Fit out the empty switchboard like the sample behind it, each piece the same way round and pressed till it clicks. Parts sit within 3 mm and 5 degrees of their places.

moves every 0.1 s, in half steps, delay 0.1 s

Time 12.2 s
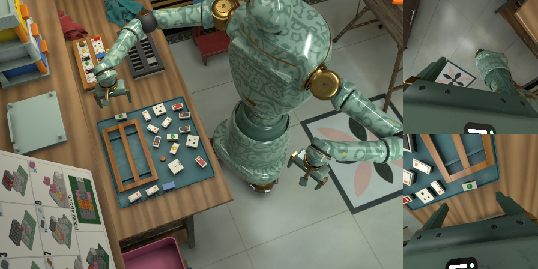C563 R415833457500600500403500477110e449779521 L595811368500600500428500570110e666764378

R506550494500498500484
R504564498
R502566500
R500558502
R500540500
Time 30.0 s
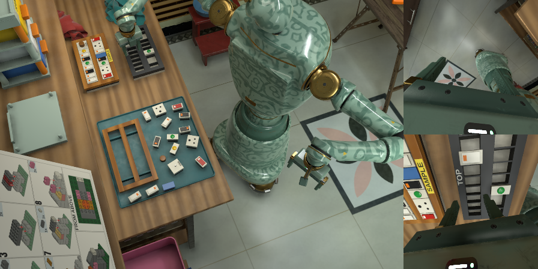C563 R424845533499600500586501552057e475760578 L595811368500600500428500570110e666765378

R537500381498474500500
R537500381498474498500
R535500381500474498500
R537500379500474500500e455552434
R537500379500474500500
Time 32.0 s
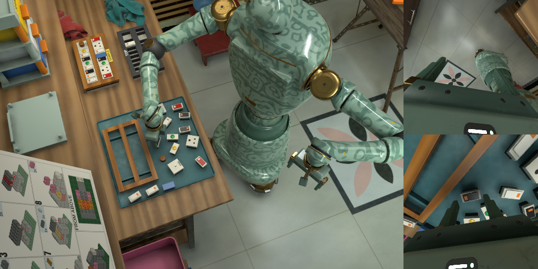C563 R458853425500600500520500598057e456793497 L595811368500600500428500570110e666764378

hold
hold
R498510502500502498500
R496522504
R496526504
R500524502
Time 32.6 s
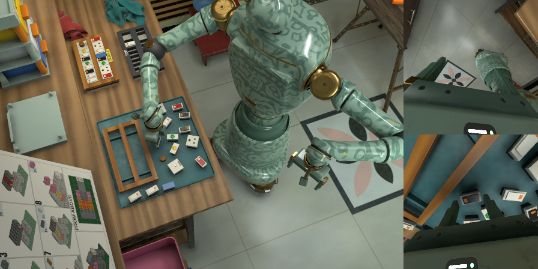C563 R458856425500600500521500598057e457794497 L595811368500600500428500570110e666764378

R500514500
hold
hold
R502500500500502500480
hold
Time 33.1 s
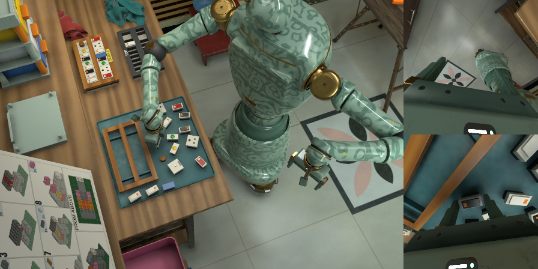C563 R458859425500600500521500598057e458796497 L595811368500600500428500570110e666764378

hold
hold
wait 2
R500478502
R500454502
R498430508
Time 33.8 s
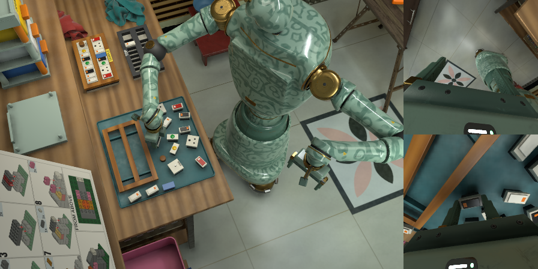C563 R458858425500600500522500598048e457795497 L595811368500600500428500570110e666764378

R495420524500504500500
R483434559500514500500
R472458593500522500500
R467480613500526498500
R465494621500526498500
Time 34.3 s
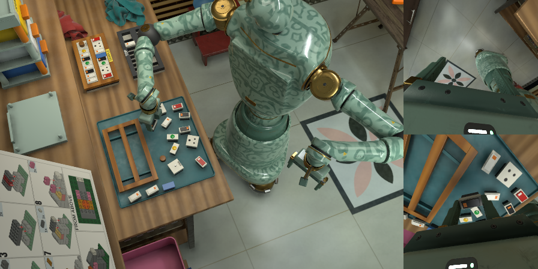C563 R453840440500600499533501594048e452787509 L595811368500600500428500570110e666764378

R465500623500528500500
R465502623502528500500
R465502623502528498500
R463500623502528498500
R463500623500526500500
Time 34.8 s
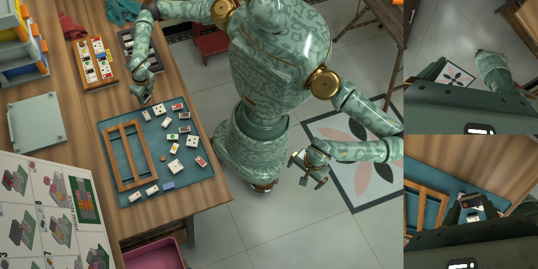C563 R443840472500600499556500583048e453783541 L595811368500600500428500570110e666764378

R465500623500526500500
R467500621502526500500
R465500621502528500500
R465500621500528500500
R465500621500526500500
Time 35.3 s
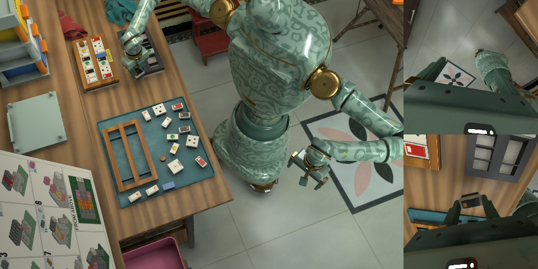C563 R434840505500600500575500566048e464772567 L595811368500600500428500570110e666764378

R465500621500526500500
R465498621502528500500e542464540
R467500621502526500500e537476532
R467504615500526500500
R472512599500522500500
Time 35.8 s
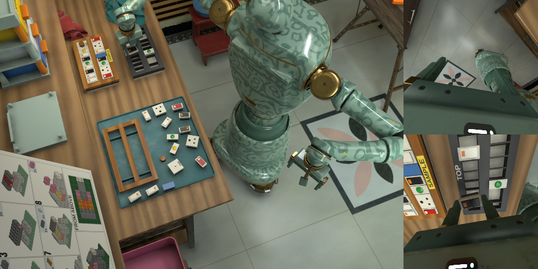C563 R424841537500600499589500546048e476761579 L595811368500600500428500570110e666764378

R479520577502516500500
R488524542502510500500
R497524514
hold
R500504500
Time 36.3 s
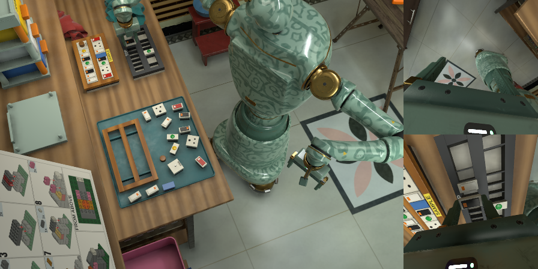C563 R420846551500600500593500536048e478759581 L595811368500600500428500570110e666764378

R500500500
hold
R500500500
R500510498
R500520498498500502500
R500526500
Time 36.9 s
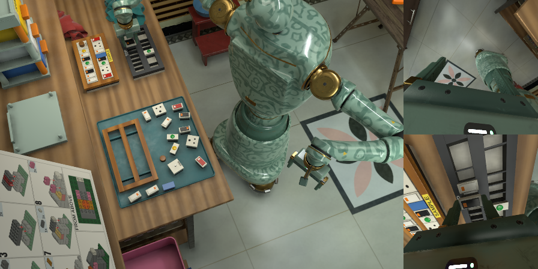C563 R420848550500600500593500536048e477760580 L595811368500600500428500570110e666764378

R500524500
R500514500
hold
hold
R502510500
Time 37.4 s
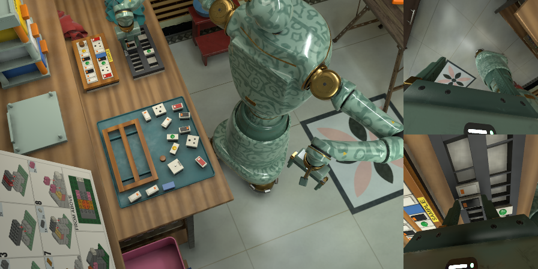C563 R420852550499600499593501536048e476761580 L595811368500600500428500570110e666764378

R502522500
R500528500500498498500
R500528500
R500530500
hold
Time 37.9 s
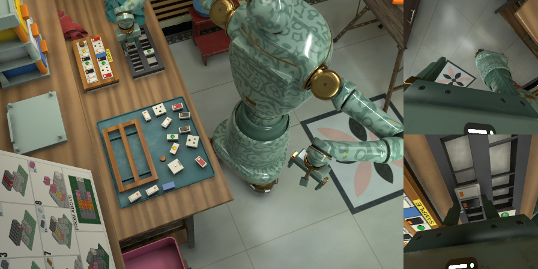C563 R420856550500600499593501536048e475763578 L596811368500600500428500570110e666764378

R500512500498500500500
R500502500
R500500500
hold
hold
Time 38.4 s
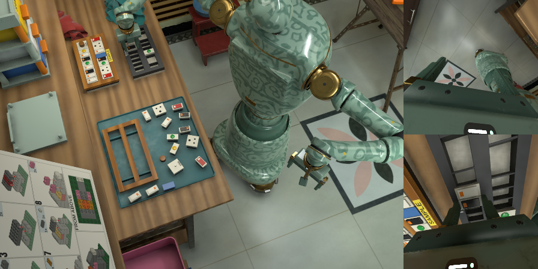C563 R420856550500600499593500536048e475763579 L595811368500600500428500570110e666764378

R500498500500500500510
R500498500500500500509
hold
R502500500
hold
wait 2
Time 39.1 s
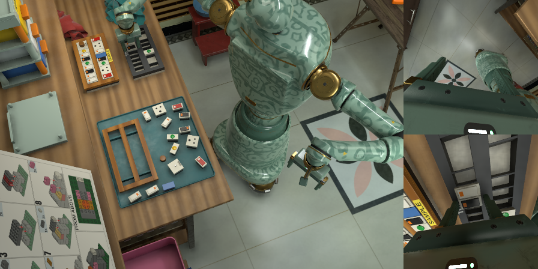C563 R420856550500600499593500536057e475762579 L595811368500600500428500570110e666764378

R500478498
R502458492500496500500
R512450462500480500500
R519456427500462500500
R524474401500448500500
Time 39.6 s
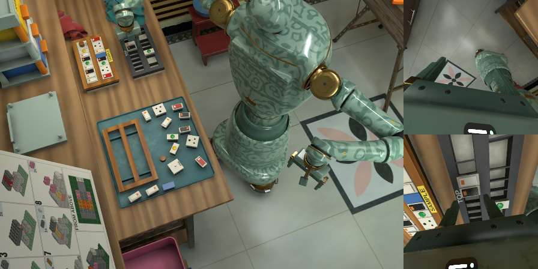C563 R421847545500600499589501546057e476760580 L595811368500600500428500570110e666764378

R529490387500442500500
R531498381500438500500
R531500379500438500500
R531500381500438500500
R531500381500438500500
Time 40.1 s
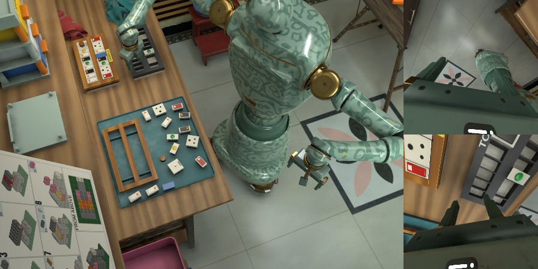C563 R429845514500600500551500586057e469767573 L595811368500600500428500570110e666764378

R531498379500438500500
R531498379500438500500e455546422
R531500381500438500500e458538414
R531500381500438500500e462534406
R533502381500438500500
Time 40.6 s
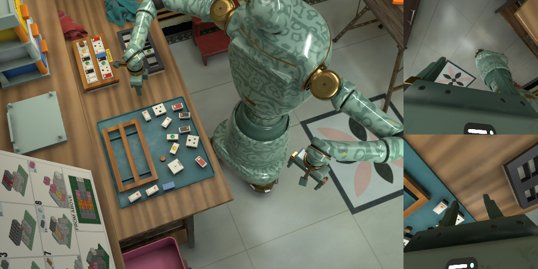C563 R438845481500600500494500600057e457780554 L595811368500600500428500570110e666764378

R531506385500440500500
R524522409500452500500
R517536439500466500500
R509536470498484500500
R502526492498496500500
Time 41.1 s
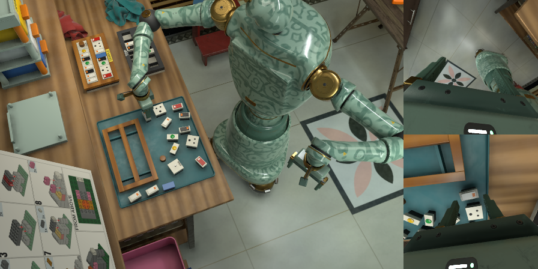C563 R444850458500600501454499589057e451787530 L595811368500600500428500570110e666764378

R500514500
hold
hold
R500498502
hold
hold
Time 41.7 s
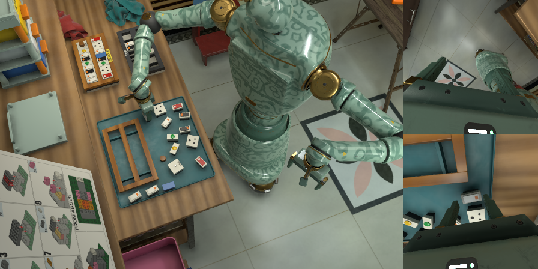C563 R445854457500600500452500588057e452789528 L595811368500600500428500570110e666764378

hold
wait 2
R500510502
R500520502500502502500
R502526502
R502524502
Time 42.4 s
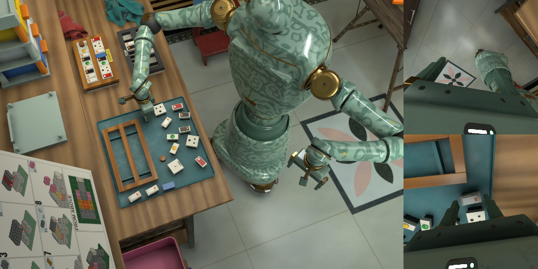C563 R445856457500600500453500588057e452790528 L595811368500600500428500570110e666764378

R500514500
R500504500
hold
R500498502500500500480
hold
hold
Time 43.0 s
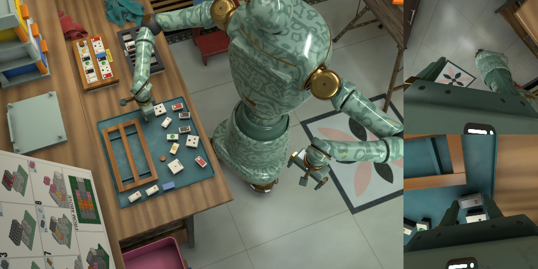C563 R445859458500600500453500588057e452791528 L595811368500600500428500570110e666764378

R500500500
hold
hold
R502478500
R502452502
R500430510500496500500
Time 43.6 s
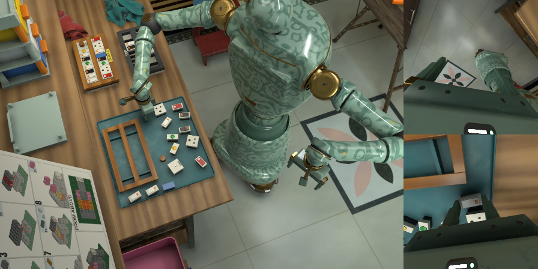C563 R445856457499600500453500588048e452791528 L595811368500600500428500570110e666764378

R497420524500490500500
R495434562500476498500
R492458600500462498500
R489482622502454498500
R488494628502450498500
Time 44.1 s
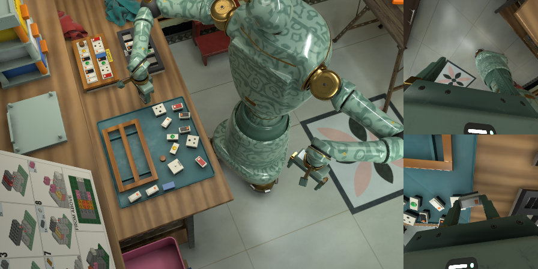C563 R443840473499600499435500576048e453780542 L595811368500600500428500570110e666764378

R488500628502450498500
R488500628502450500500
R488500628502450500500
R490500628502450498500
R488500628500450498500
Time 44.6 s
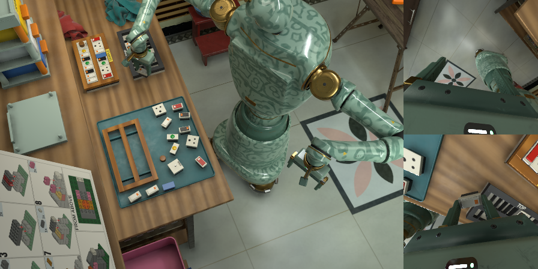C563 R440840508500600500408500538048e466769570 L595811368500600500428500570110e666764378

R488500628500450500500e570458559
R488500628502450500500e568464551
R488500628502450500500e560466539
R488500628502450498500e557468532
R491502624502450498500
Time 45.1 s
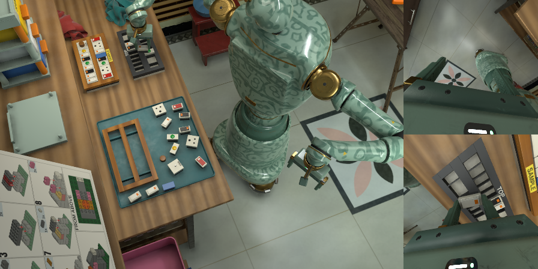C563 R436840538500600500400500497048e485758586 L595811368500600500428500570110e666764378

R492512604500458500500
R493522580500468500500
R496526544502480500500
R499522516
R500512502
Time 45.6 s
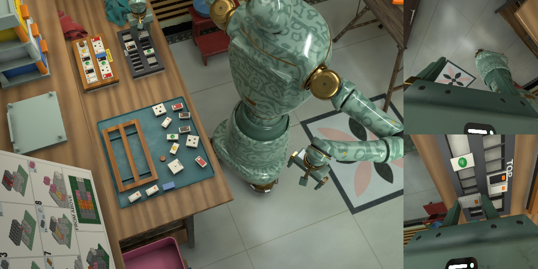C563 R434845563500600500407500464048e492754589 L595811368500600500428500570110e666764378

hold
R500500498
hold
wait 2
R500510500498500500500
R498520500
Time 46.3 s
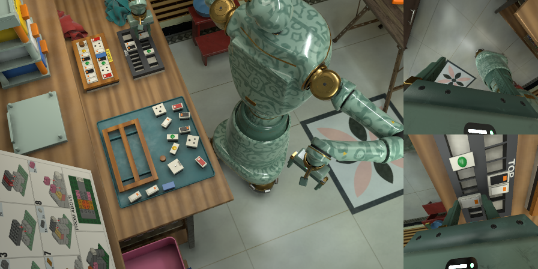C563 R434847563500600500407500464048e491755589 L595811368500600500428500570110e666764378

R498524500
R500524500
hold
R502504500
hold
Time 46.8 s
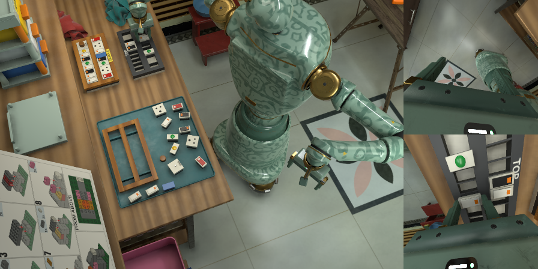C563 R434852563500600500407500464048e489757588 L595811368500600500428500570110e666764378

hold
R500510500e498512500
R500522500
R500528498
R500528498
